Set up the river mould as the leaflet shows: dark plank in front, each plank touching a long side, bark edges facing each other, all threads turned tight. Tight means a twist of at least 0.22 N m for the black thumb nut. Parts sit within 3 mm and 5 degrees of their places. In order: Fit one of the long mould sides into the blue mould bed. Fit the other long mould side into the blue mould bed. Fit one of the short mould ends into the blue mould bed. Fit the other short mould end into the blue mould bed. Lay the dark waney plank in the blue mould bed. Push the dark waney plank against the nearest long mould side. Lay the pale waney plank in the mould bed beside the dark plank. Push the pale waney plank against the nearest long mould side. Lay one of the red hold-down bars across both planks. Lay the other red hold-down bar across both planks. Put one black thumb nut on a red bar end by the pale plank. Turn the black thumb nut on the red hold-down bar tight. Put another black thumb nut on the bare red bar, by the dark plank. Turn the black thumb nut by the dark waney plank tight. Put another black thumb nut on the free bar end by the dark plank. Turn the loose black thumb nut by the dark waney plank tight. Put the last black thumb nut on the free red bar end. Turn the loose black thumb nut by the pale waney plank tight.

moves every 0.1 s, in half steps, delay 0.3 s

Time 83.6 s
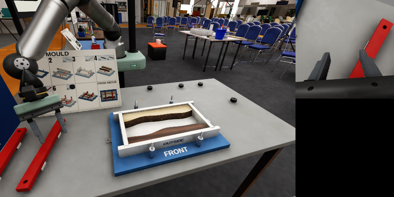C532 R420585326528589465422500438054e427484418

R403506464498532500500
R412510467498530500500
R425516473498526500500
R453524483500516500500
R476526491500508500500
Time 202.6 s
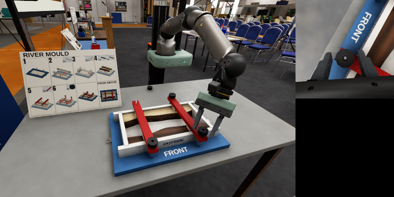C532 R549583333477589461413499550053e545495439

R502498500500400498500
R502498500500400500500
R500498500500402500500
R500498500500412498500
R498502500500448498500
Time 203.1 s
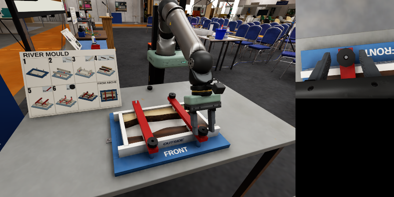C532 R550583334519589460410500456053e517501439

R498504502500482498500
hold
R500500500
R502500498500510500460
R502500498500546502460
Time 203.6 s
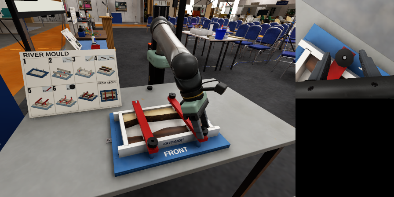C532 R550582334538589474443500418053e515514437

R500500498500582502460
R496500501500596500500
R496502501500598500500e572430507
R496502499500600500460
R498500500500602500500
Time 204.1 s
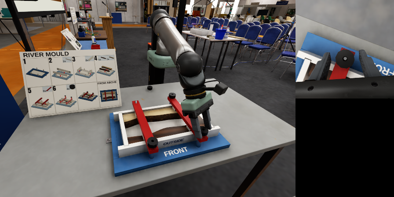C532 R550583333523589461414500448053e518499440

R498500502502604500500
R498500502500604500500
R498500500500598500500
R500500502500568500500
R500498500498528500521
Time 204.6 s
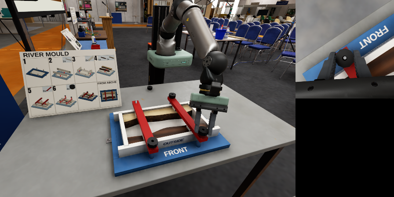C532 R549583333481589459409500541032e547497439

R500500498500474500500
R502502498500424500500
R502500500500400498500
R506498501500396498500e390454509
R506502501500396500500
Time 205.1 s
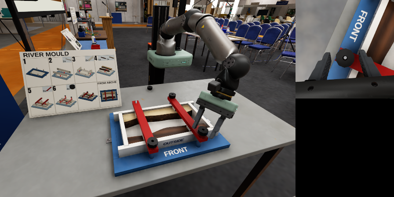C532 R548583333472589464421499561052e549498439

R504500499500398500500
R504498499502400498500
R502498500502400498500
R500500500500400498500
R500502502500420498460
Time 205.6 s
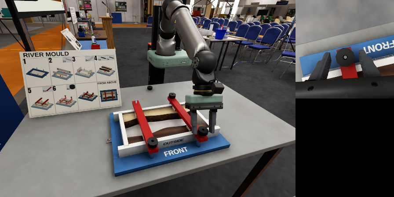C532 R550583333513589457405499469052e519498440

R498502502500462498460
R500500500500510498460
R500500498500560500490
R498500498500590500490
R498502500500598500490
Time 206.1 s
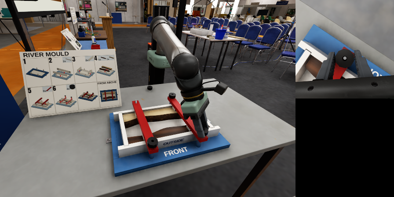C532 R550583334537589473441500419033e514512437

R498502500502600500500
R498502502502602500500e609462502
R496502503502604500500
R496502503500604498500
R498500502500602500500
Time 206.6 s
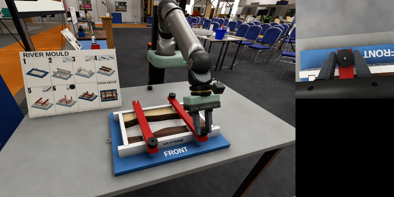C532 R549583333504589455400499491033e532492440

R499500504500590500500
R501500504498554500500
R502500502498508500520
R502500500500454498500
R504500499502412498500
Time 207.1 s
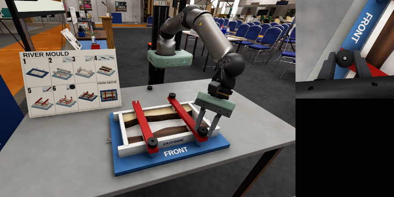C532 R548583333467589469430499571033e553505438

R502498500500396500500
R504500499500396500500e386472507
R506502499500398500500
R504498499500400498500
R504498501500400498500
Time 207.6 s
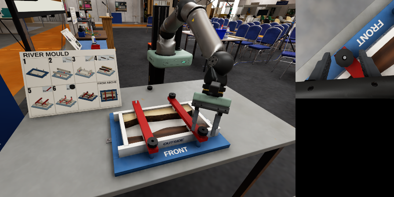C532 R549583333491589456402499518053e535492440

R500498500500400498500
R500500500500404498460
R500502500500436498460
R500502502500478498460
R500500500500530500490
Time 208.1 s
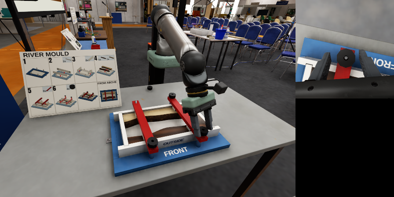C532 R550582334531589467428499431053e514510438

R498500498502576500490
R498502498502596500490
R498502500500600500500
R498504502502600500500
R496504503502602500500e613474501
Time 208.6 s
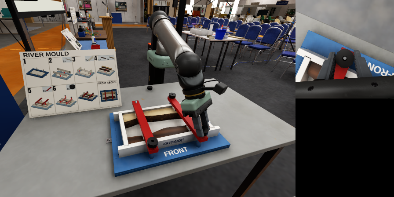C532 R550583333525589462417500445033e517500439

R496502503500604500500
R496502503500604498500
R499502504500602498500
R501502504500576500500
R503502504500536500500
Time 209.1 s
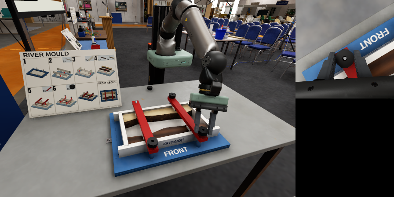C532 R548583333483589458407500537033e546496439

R502502502500486500519
R502502500500434500500
R502502500500402498500e421420514
R502498500500396498500
R504498499500396500500
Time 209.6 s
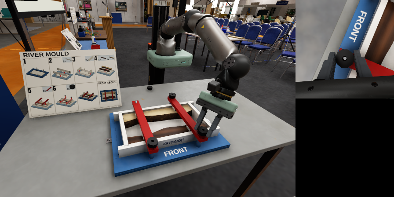C532 R549583333471589465423500563052e550499439

R506500499500398500500
R504498499500400498500
R502498500500402498500
R500498500500402498500
R498500500500414498500
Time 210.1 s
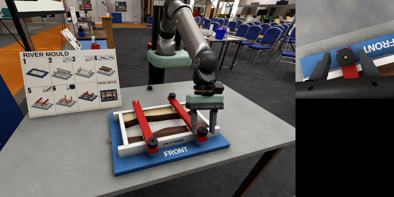C532 R550583334512589457404499472052e521497440

R498502500500450498500
hold
hold
hold
R500500498500542502460
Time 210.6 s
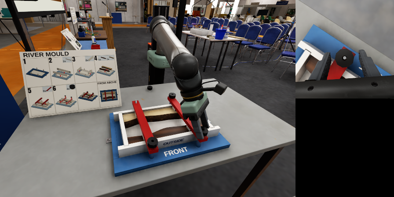C532 R550583334538589474443500418052e515514437

R498500498500584502460e493414519
R496500503500598500466
R496500503500598500500
R497500505502598500500
R497500505502602500500
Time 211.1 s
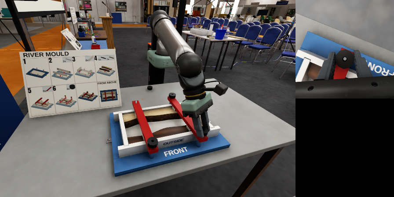C532 R550583333524589462415500447033e517500439

R497500507502606500500
R497500507500604498500
R497500507500600500500
R501500506500574500500
R503498506500532500519
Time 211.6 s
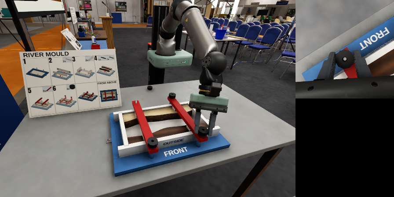C532 R548583333482589458408500539033e547496439

R503500504500480500500
R504500499500428500500
R502500498500402500500e417426515
R502498500500396498500
R504500499502396498500
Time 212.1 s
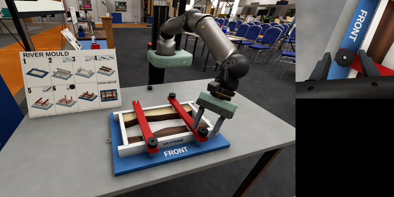C532 R549583334471589465422500562052e549498439

R506500499500398500500
R504500499500400498500
R502498500500400498500
R498498498500402498500
R498500500500418498460
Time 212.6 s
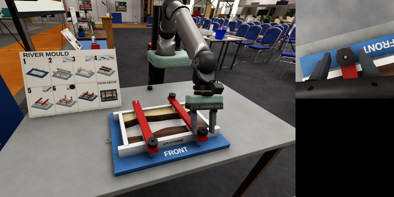C532 R550583334512589457404499471052e520497440

R498502502500458498460
R500502500500504500463
R500502500502554500500
R498502500502588500500
R498504500500600500500
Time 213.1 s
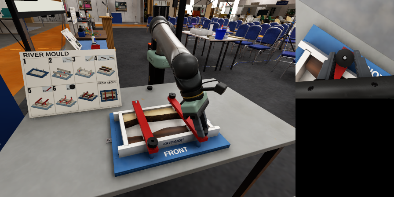C532 R550583334537589473441500419032e514512437

R498504502502600500500
R496504503502600500500e608458502
R496504503502604500500
R496504503502606500500
R497504505500602500500
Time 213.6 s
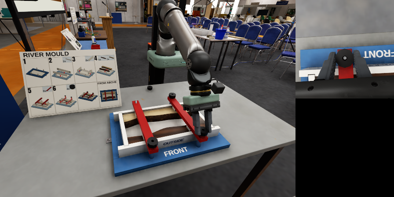C532 R549583333505589455401500489032e531492440

R499502504500594500500
R501502504500558500500
R500502502500514500520
R500502500500460498500
R502502500500416498500e438416516
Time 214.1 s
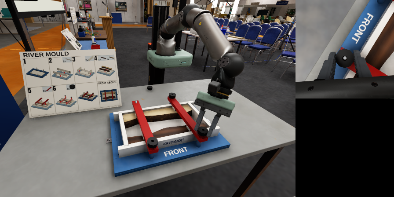C532 R548583333467589468430499571032e553505438

R502498500500396500500
R504498499500394500500
R506500499500398498500
R502498500500400498500
R502498500500400498500
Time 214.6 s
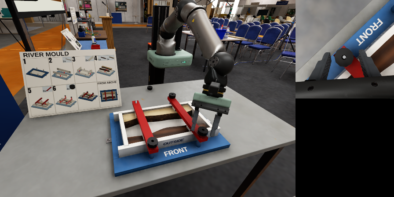C532 R549583334490589456402499520052e536492440

R502498498500400498500
R500498500500402498460
R498502502500434498460
R496502503500476498460
R500502502500526500490
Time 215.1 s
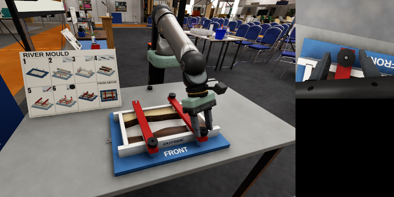C532 R550583334530590467427500432052e514509438

R498502500500570500490e490430516
R498504500500594500490
R496504501500600500500
R496506503502600500500
R496504503502602500500
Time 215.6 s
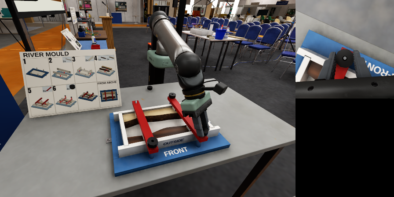C532 R550583333526589463418500443031e516501439

R497504505502606500500
R497504505500606500500
R497504505500606500500
R499504504500582500500
R501504504500540500500
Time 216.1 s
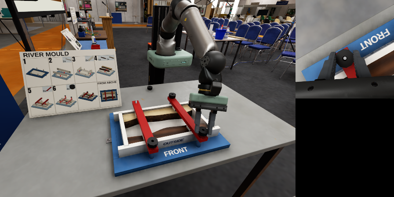C532 R549583333484589457406500535031e546495439

R500504502500486500521e486482502
R502504502500434500500
R504504501502404498500
R502496500500396498500
R502498500500398498500
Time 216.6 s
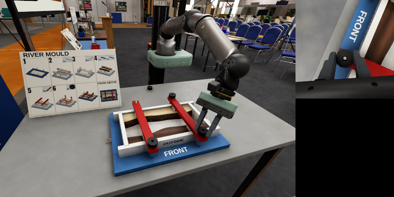C532 R548583333471589465422499563046e549499439

R504498499500400498500
R502498500500400498500
R500498498498400498500
R500498498498402498500
R500500500500414498500
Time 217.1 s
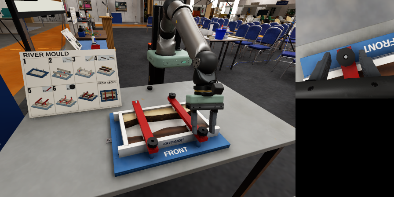C532 R550583334512590457404500473052e520497440

R498502502500452500500
R498502502500486500500
R500498502500498500500
R500502500
R500502498500512500460
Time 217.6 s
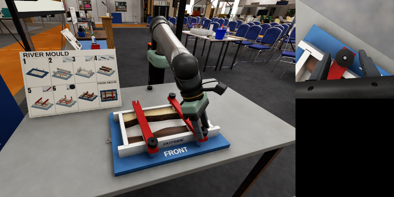C532 R550583334537589474443500418052e515513437

R499502496500550500460e486454512
R499502496500584500460
R500502498500596500490
R498502500500598500490
R498504500500600500490
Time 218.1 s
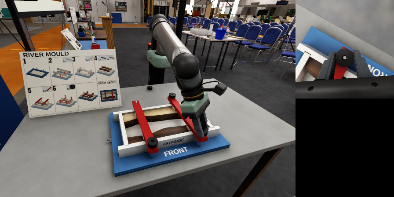C532 R550583334529589466424500435031e514504439

R498502500500602500500
R498502502502604500500
R498502502502602500500e596550490
R498502502500598500500
R500502502500566500500
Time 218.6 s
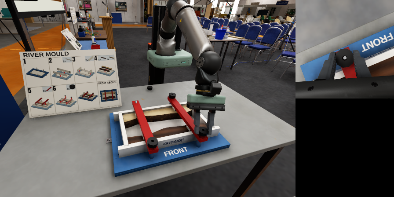C532 R549583333489589456403500524031e543494440

R500502502500522500521
R500502500500468500500
R502502498500420500500
R504496499500400500500
R506498499500396500500e392460508
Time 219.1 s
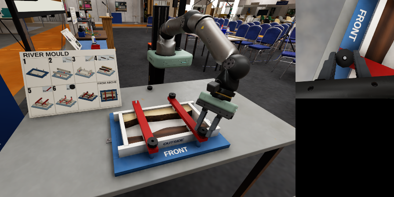C532 R548584334468589468429500571050e551502438

R506500499500396500500
R502500500500398498500
R504500499500400498500
R502498500500402498500
R500498500500402498500
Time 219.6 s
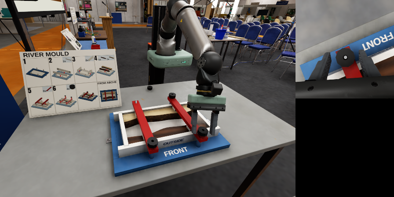C532 R549584334506589456401499485052e524495440

R498500500500424498460
R498504502500466498460
R502500500500516500466
R500500498500564500500
R498502498500590500500
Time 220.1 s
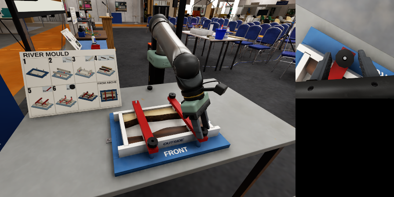C532 R550583334537589473442500419033e514514437

R498502500500598500500
R498504500502600500500e590436509
R498502500502602500500
R496502503500604500500
R496502503500604500500
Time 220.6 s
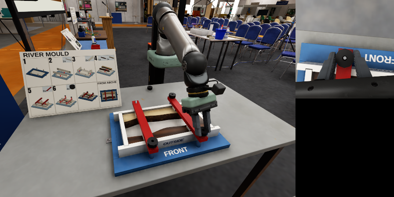C532 R549583333512589456404500474032e525494440

R496502503500602500500
R498502502500588500500
R500500502500550502500
R500500500500502500520
R500502498500448500500e465444509
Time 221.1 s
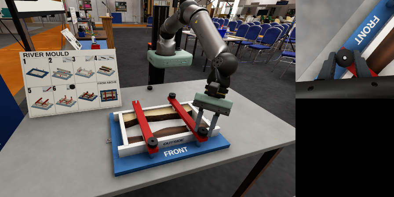C532 R548583334471589465423500564032e552503438

R502500498500410500500
R504498499500396500500
R506500501500396500500
R504500499500398500500
R502498500500400498500
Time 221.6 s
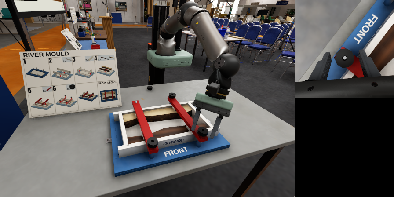C532 R549584333484589458406500535052e540493440

R502498500500402498500
R502498500500400498500
R500500500500406498460
R498502500500440498460
R498502500500484500460
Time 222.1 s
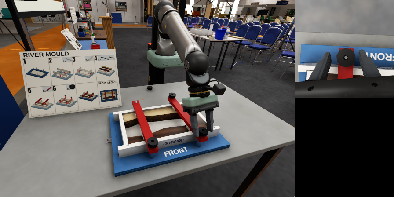C532 R550583334525589463417499444052e514505439

R500502500500536500500e485468508
R498502500500578500500
R498504500500596500500
R498504500502598500500
R496504503502600500500
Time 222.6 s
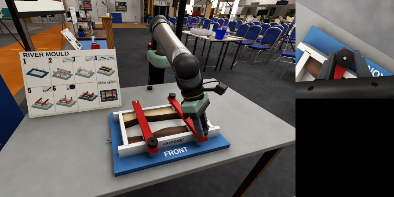C532 R550583333531589467427500432033e514505439

R496504503502604500500
R497504505502606500500
R497504505500604500500
R499504504500600502500
R501502504500574502500
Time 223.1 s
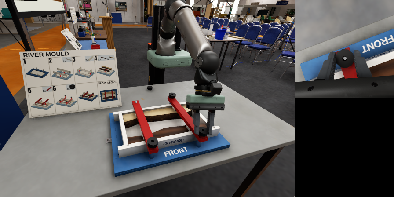C532 R549583333491589455402500520033e541494440

R500502502500534500520
R500502500500480500500e482478503
R502502498500428500500
R502498500500402500500
R504498501500396500500
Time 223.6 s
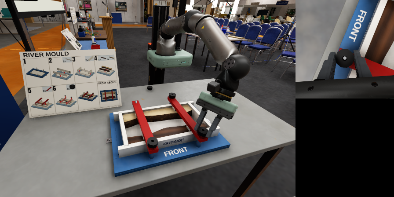C532 R548584334467589469430500572052e551503438

R506500499500398498500
R504500499500400498500
R502500500500400498500
R502498500500402498500
R500498500500402500500
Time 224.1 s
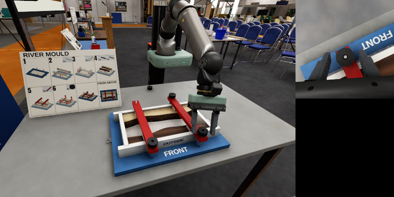C532 R549584334504589455401499489053e525494440

R498500500500418500500
R498502500502454498500
hold
hold
hold
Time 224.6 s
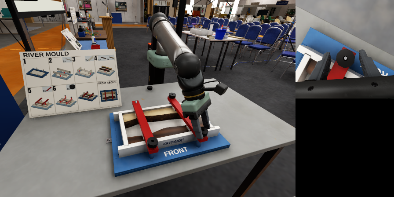C532 R550583334536589473441500419053e515514437

R500500498498542500460
R498502498498584500460
R494500503500598500463
R495502505502598500500
R495502505502600500500
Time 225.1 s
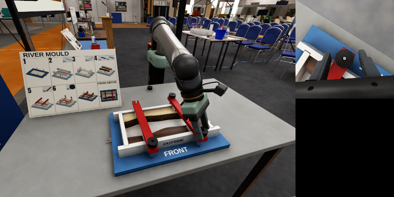C532 R550584333531589467427500432033e514505439

R495502507502604500500
R495502507502606500500
R497500507502604500500
R497500507502600500500
R501500506502572500500
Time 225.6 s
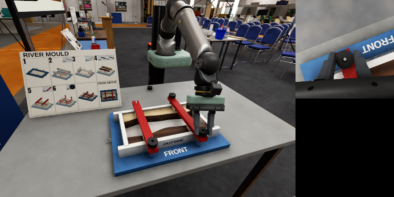C532 R549584333491589455402500521033e542494440

R503500506500532502519
R503500504500480500500
R502500500500428500500
R500498498500402500500
R504500499500396500500
